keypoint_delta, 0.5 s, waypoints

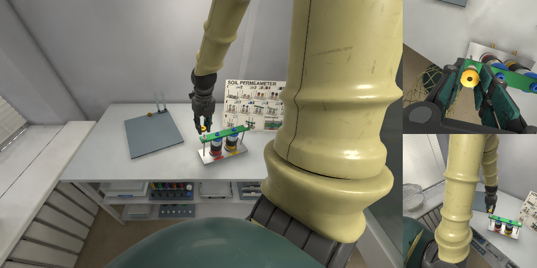R 6 478 516, -1 100 0, 93 1 36, 27. Head -39 45. Camera 705, 0 71 70, 100 0 0

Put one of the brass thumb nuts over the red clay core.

R506511496527501509477500490 E501500
